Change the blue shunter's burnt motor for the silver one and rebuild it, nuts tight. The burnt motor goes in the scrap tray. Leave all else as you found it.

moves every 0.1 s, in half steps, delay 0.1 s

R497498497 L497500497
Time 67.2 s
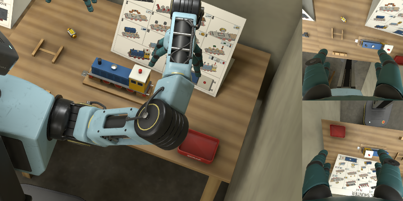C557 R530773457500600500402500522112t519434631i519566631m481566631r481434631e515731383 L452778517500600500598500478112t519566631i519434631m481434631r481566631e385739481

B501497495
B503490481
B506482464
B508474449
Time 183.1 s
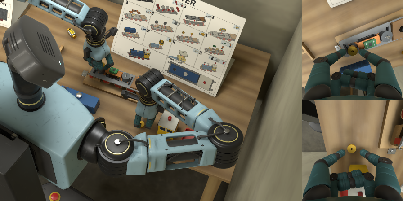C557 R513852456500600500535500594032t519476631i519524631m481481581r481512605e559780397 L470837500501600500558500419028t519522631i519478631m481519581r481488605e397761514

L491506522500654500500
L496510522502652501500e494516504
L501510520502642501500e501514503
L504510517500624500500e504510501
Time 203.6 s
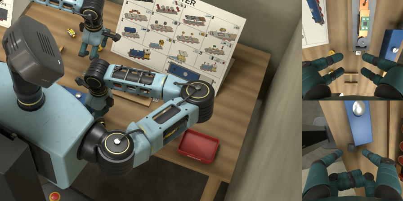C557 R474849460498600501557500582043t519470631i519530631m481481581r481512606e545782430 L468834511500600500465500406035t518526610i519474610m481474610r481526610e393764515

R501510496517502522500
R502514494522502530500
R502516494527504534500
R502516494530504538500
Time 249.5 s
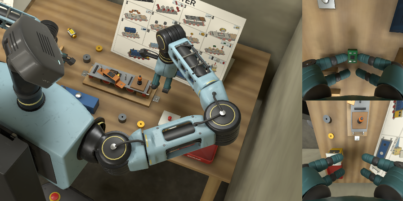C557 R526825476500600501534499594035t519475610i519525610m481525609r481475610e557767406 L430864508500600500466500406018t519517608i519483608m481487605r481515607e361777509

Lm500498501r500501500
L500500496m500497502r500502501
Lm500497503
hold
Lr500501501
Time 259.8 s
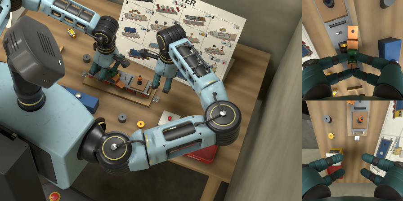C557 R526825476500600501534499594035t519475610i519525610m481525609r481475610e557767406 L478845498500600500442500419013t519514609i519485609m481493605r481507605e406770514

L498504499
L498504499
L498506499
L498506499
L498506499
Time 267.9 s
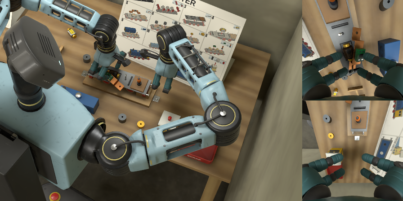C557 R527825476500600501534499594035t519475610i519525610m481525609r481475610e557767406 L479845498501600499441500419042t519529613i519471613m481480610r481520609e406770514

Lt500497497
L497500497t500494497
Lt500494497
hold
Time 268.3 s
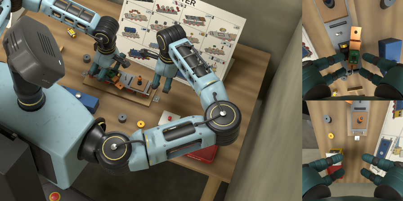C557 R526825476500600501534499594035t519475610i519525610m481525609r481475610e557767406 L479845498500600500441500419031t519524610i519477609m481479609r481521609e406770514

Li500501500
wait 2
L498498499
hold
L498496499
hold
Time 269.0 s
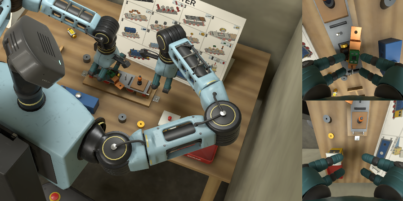C557 R526825476500600501534499594035t519475610i519525610m481525609r481475610e557767406 L479845498500600500441500419028t519522609i519478609m481479609r481521609e406770514

hold
hold
L499504497
L499508497
L499510497
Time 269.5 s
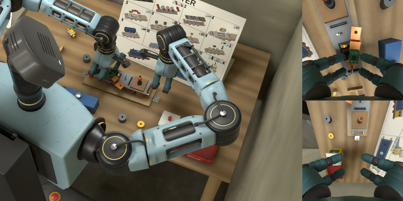C557 R526825476500600501534499594035t519475610i519525610m481525609r481475610e557767406 L479845498500600500441500419028t519522609i519478609m481479609r481521609e406770514

L499510497
hold
hold
L499500497
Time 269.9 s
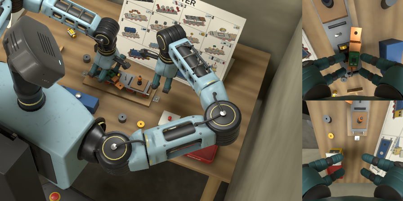C557 R526825476500600501534499594035t519475610i519525610m481525609r481475610e557767406 L479846498500600500441500419028t519522609i519478609m481479609r481521609e407771513

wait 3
Lt500495500i500505500m500505500r500495500
L498500499
Lt500495500i500505500m500505500r500495500
Lt500495500i500505500m500505500r500495500
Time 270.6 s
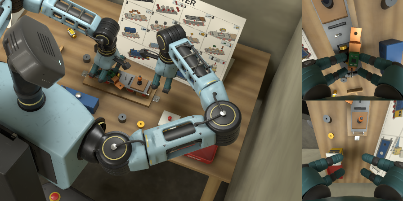C557 R526825476500600501534499594035t519475610i519525610m481525609r481475610e557767406 L479847497500600500441500419019t519518609i519483609m481483609r481517609e407771513

Lt500495500i500505500m500505500r500495500
Lt500497498i500504497m500505497r500496497
Lt500492493i500513490m500512490r500488490
Lt500487488i500519482m500517483r500483484
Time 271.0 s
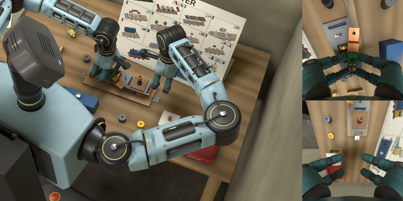C557 R526825476500600501534499594035t519475610i519525610m481525609r481475610e557767406 L479847497500600500441500419013t519514608i519485609m481490607r481512607e407771513

Lt500489490i500518484m500513488r500486487
Lt500491493i500517486m500505497r500488490
Lt500492494i500516487m500499503r500490492
Li500515488
Lt500493495i500514489m500498503r500491493
Lr500492494
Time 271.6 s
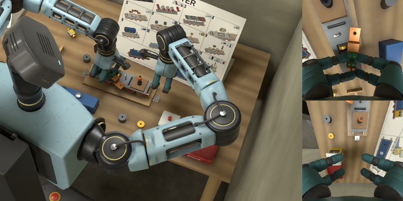C557 R526825476500600501534499594035t519475610i519525610m481525609r481475610e557767406 L479847497500600500442500419012t519514607i519485608m481497601r481510606e407771513

Lt500494496i500514490
Li500513490
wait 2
L500496500m500499500r500493494
L500492500
L500488500
L500484500
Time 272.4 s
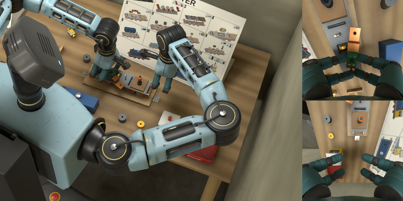C557 R526825476500600501534499594035t519475610i519525610m481525609r481475610e557767406 L479846497500600499442500419012t519514607i519485608m481496602r481511606e407771513

L500474500
L500464500
L500456500
L499454502i500514489m500501500r500492494
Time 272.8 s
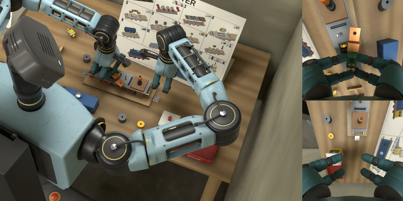C557 R526825476500600501534499594035t519475610i519525610m481525609r481475610e557767406 L479842497500600499442500419012t519514607i519485608m481496602r481511606e406770513

L500452500
L500454500
L498466499
hold
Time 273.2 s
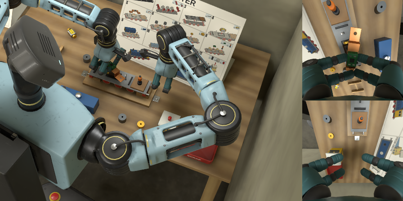C557 R526825476500600501534499594035t519475610i519525610m481525609r481475610e557767406 L479835497500600500441500419013t519514608i519485608m481496602r481510606e405766513

hold
Lt500494496i500513489r500494495
hold
hold
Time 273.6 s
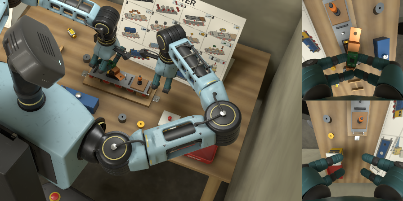C557 R526825476500600501534499594035t519475610i519525610m481525609r481475610e557767406 L479834497500600500441500419013t519514608i519485608m481496602r481510606e405766513

hold
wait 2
R488502504 L485500500
R477506510 L468502505500498500500
R458512520 L441504509500494500500
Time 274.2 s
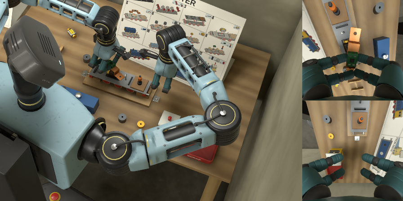C557 R526825477500600501533499594035t519475610i519525610m481525609r481475610e557767406 L478834498500600500441500419013t519514608i519485608m481496602r481510606e405766513

R441518531 L416508512500490500500
R422524540 L391514515500484500500
R406530549 L375522518500480500500e381504503
R395534553500500500500 L366530518499478502500e376510494
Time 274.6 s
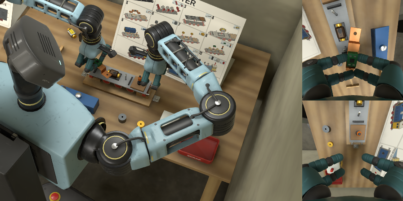C557 R514829483500600500534500594035t519475610i519525610m481525609r481475610e553768417 L462836500501600500448500415013t519514608i519485608m481496602r481510606e388766515

R393536555 L364536518499478502500e373516485
R396534552 L367548517499476502500e377524475
R404532548 L376558514499476502500
R418528539 L395570510499480502500
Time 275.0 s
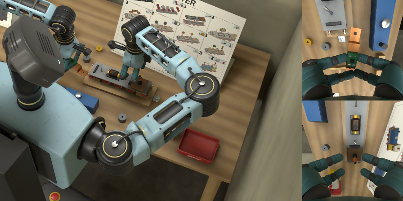C557 R498835492501600499534501594035t519475610i519525610m481525609r481475610e543770431 L441843503501600500459500409013t519514608i519485608m481496602r481510606e367769512

R436520533e452508552 L420576507501484503500
R454516523 L449572504
R468510515 L474560501502494501500
R482506508 L490546498
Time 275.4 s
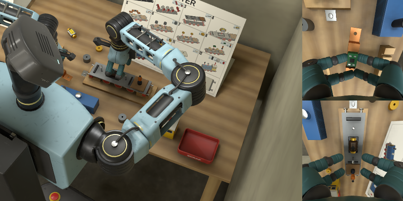C557 R489838496501600499534500594035t519475610i519525610m481525609r481475610e538771437 L431854505500600500465500406013t519514608i519485608m481496602r481510606e359773509

L497532497500498500500i500514489r500495496
hold
hold
hold
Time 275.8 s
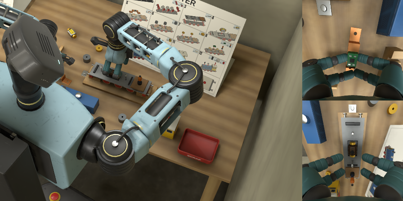C557 R487838497500600500534500594035t519475610i519525610m481525609r481475610e536771439 L430859505500600500467500406013t519514608i519485608m481496602r481510606e359776509

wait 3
R501498496 L503498497
R504498495
hold
R501500496
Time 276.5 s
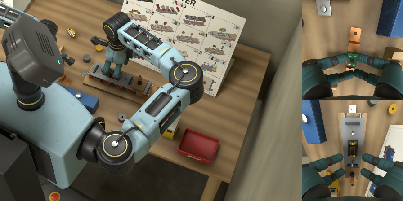C557 R488838497500600500534500594035t519475610i519525610m481525609r481475610e536771439 L430860505500600500467500406013t519514608i519485608m481496602r481510606e360776509

hold
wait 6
Li500514488r500495497
hold
hold
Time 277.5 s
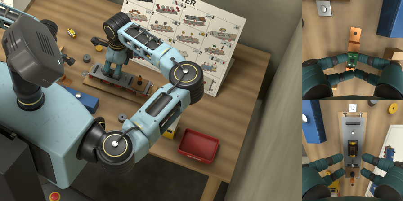C557 R488838497500600500534500594035t519475610i519525610m481525609r481475610e536772439 L431860505500600500467500406013t519514608i519485608m481496602r481510606e360776509

R501512498499502502500 Lt500497498i500508494r500497498
R499526497499504502500 Lt500499500i500500501r500500499
R499544497 Lt500502500i500498500m500498500r500502500
R499552497 L501496498t500504500i500495500m500496500r500505500
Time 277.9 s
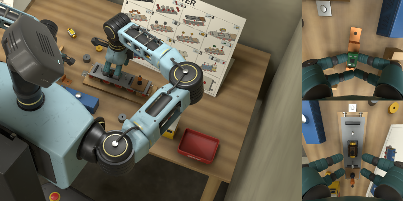C557 R487841497500600500535500594035t519475610i519525610m481525609r481475610e536773439 L431859504500600500467500406014t519515608i519484608m481496602r481510606e360776509

R501550496500502500500 L501486498t500510501i500491501m500485504r500512502
R501540496 L502470501500502500500t500511502i500490502m500483506r500513503
R501526496 L505454521500508500500t500507501i500494501m500484506
L509444549500516500500t500502500r500506502
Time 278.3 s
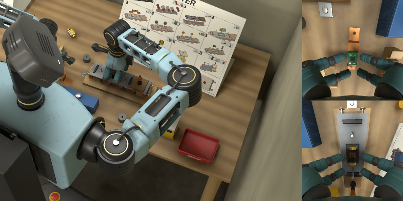C557 R487848497500600499536501593035t519475610i519525610m481525609r481475610e535777439 L431857505500600500466500406033t519525610i519476610m481483606r481521608e359775508

L516448586500530500500m500494502r500503501
L521460616502542501500
L527472635502550501500m500498501e545484518
Re497496503 L527482644502554501500
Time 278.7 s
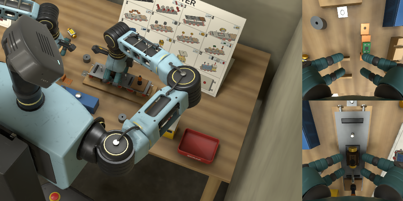C557 R487850497500600499536501593035t519475610i519525610m481525609r481475610e535778439 L433849519500600500450500413034t519525609i519475610m481475609r481525609e361772509

L529488646502554501500e566492524
L526492641503552499500
L524498621503544499500
L520498598503534499500
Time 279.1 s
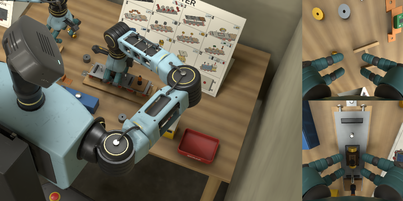C557 R487850497500600499536501593035t519475610i519525610m481525609r481475610e535777439 L437848540500600499430499429034t519525609i519475609m481475609r481525609e369771512

L513500570503522499500
L510500547
L507500526
hold
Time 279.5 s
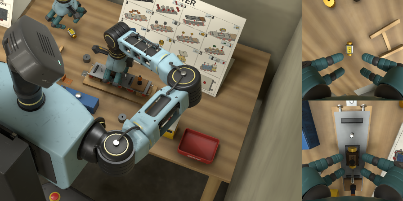C557 R487850497500600499536501593035t519475610i519525610m481525609r481475610e535777439 L439848555500600499419500441034t519525609i519475609m481475610r481525609e377773514

hold
hold
hold
hold
hold
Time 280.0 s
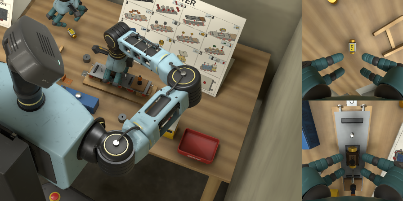C557 R487850497500600499536501593035t519475610i519525610m481525609r481475610e536777439 L440848556500600500419500441034t519525609i519475609m481475610r481525609e378773515

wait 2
Rt500510499i500490499m500490500r500510499 L501510496
Rt500504498i500493497m500493497r500507497 L503522497
Rt500502499i500497499m500497499r500503499 L504540495
Rt500503499i500497499m500497499r500503499 L504552495
Rt500509495i500489494m500490494r500510494 L503556497
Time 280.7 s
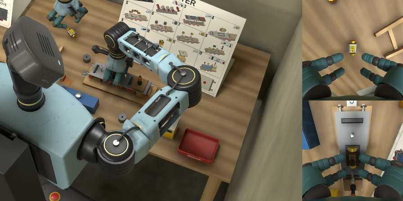C557 R487850497500600499536501593024t519479609i519520608m481519608r481481608e535777439 L440852556500600500419500441034t519525609i519475609m481475610r481525609e379775515

Rt500514490i500481486m500481486r500519486 L501552496502500501500
Rt500515488i500478481m500479482r500521482 L501542498
Rt500513491i500480483m500488491r500512491 L499532497
Rt500513492i500481485m500494498r500506498 L499518497
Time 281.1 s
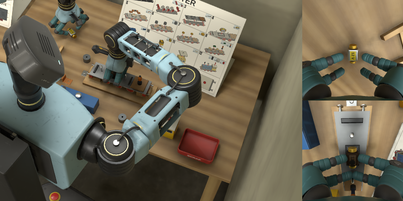C557 R487850497500600499536501593017t519483607i519517607m481505600r481495600e535777439 L440861556500600500419500441034t519525609i519475609m481475610r481525609e381779515

Rt500511494i500483488m500497500r500503500 L500508496500500500500
Rt500510495i500485490m500498501r500502501
Rt500509496i500487492m500499500r500501500
Rt500507497i500488493m500501501r500500501
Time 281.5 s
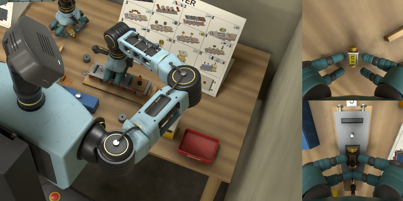C557 R487850497500600499536501593017t519483608i519517608m481506603r481494603e535777439 L440862556500600500419500441034t519525609i519475609m481475610r481525609e381779515

R501496498t500506497i500490494m500502501r500498501
R501486498t500505498i500491495m500503502r500497502
R501472498i500493496m500503502r500496502
R499456497t500504498m500503502 L501498498
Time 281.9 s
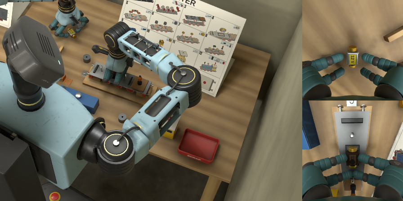C557 R487849497500600499536501593018t519483609i519518609m481508604r481492605e536777439 L440863556500600500419500441034t519525609i519475609m481475610r481525609e381779515

R500446496i500493496
R506440491e507470492
R515440482500504500500t500505498i500492496e515464484
R541446462500516500500t500506497i500491495m500499499r500501499
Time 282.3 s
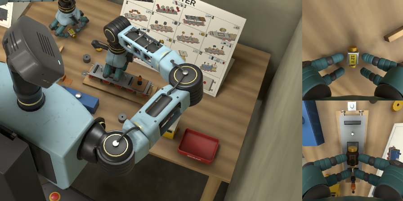C557 R488840497500600500536500593019t519483609i519518609m481510606r481489606e537772438 L440863556500600500419500441034t519525609i519475609m481475610r481525609e381779515

R565454438500528500500
R586466418500546500500
R597476405500558500500t500505497
R601486400498568499500
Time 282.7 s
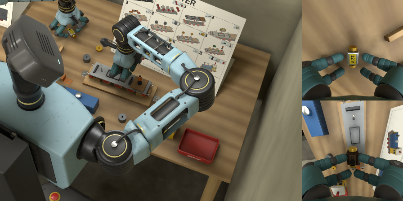C557 R498833487500600501551500586018t519483609i519518609m481510605r481490605e548768425 L440863556500600500419500441034t519525609i519475609m481475610r481525609e381779515

R601490400498572499500e561496378
R601496400498572499500i500492496m500501501r500499501e548496377
R599500401498574499500
R599506401498574499500
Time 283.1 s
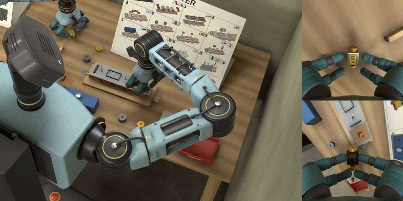C557 R513832474500600501577500564019t519483609i519518609m481510605r481490605e556768410 L441862556500600500419500441034t519525609i519475609m481475610r481525609e381779515

R599510401497574501500
R598514403497572501500
R597518405498572499500
R597524407498572499500
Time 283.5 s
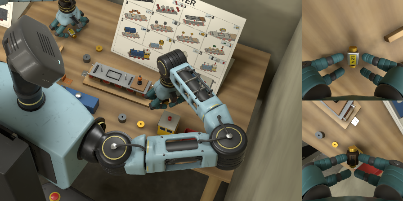C557 R531833457499600501597500523019t519483609i519518609m481510606r481489606e560772383 L441862556500600500419500441034t519525609i519475609m481475610r481525609e381779515

R594532408498572499500
R590542413498570499500
R583550419498564499500
R569554435496550499500
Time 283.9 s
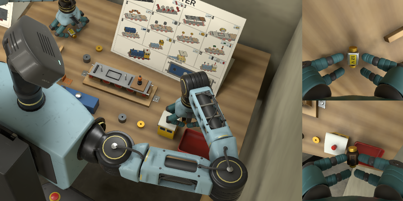C557 R546839443499600501599501484019t519483609i519518609m481510606r481489606e557776365 L441862555500600500419500441034t519525609i519475609m481475610r481525609e382779515

R549554452499534497500
R531548469499520497500
R515538482
R506524490
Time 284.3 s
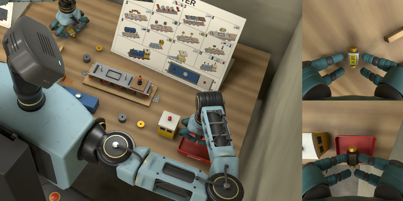C557 R554846436499600501594501466019t519483609i519518609m481510606r481489606e555777360 L441862555500600500419500441034t519525609i519475609m481475610r481525609e382779515

hold
Rt500504498i500492495
hold
hold
